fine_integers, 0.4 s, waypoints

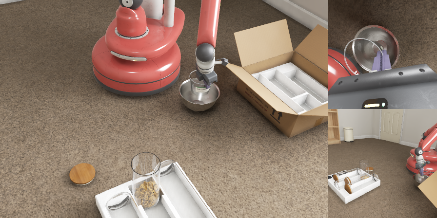R 212 424 171, -29 9 -95, 72 68 -15, 3. Camera 1457 553 1138, -71 -19 -67, -28 96 3
21238,42425,17094,-11516,-25892,461,286

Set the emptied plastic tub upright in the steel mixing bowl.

21101,42322,11313,-11791,-25771,282,39
